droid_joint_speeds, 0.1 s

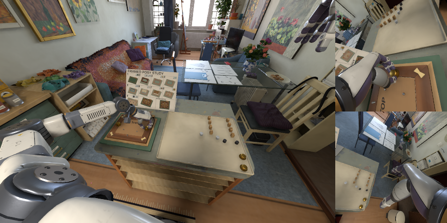R joints 125 30 -80 74 -94 98 -137, 591 -161 543, 0 0 -100, 100 0 0, 96, tips 15 -12 123, 21 106 124, 4 106 125, -13 107 122, -28 104 102. L joints 29 73 -39 103 91 -51 -30, 496 354 58, 0 1 -100, -69 72 1, 16, tips 15 -30 124, 23 -62 125, 6 -60 125, -10 -41 56, -22 -41 51. Torso joints 719. Base. Head 25 41. Camera 126 35 598, 68 32 -66, 42 -91 0

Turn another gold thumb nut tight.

[0.00, 0.00, 0.00, 0.00, 0.00, 0.00, 0.00, 0.00, 0.000, 0.000, 0.000, 0.000, 0.000, 0.000, 0.000, 0.000, 0.000, 0.000, 0.000, 0.000, 0.000, 0.000, 0.000, 0.52, -0.58, -0.04, -0.82, 0.49, -1.46, -2.05, 0.99, 0.000, 0.000, 0.000, 0.000, 0.000, 0.000, 0.000, 0.000, 0.000, 0.000, 0.000, 0.000, 0.000, 0.000, 0.000, 0.000, 0.000, 0.000, 0.00, 0.00, 0.00]
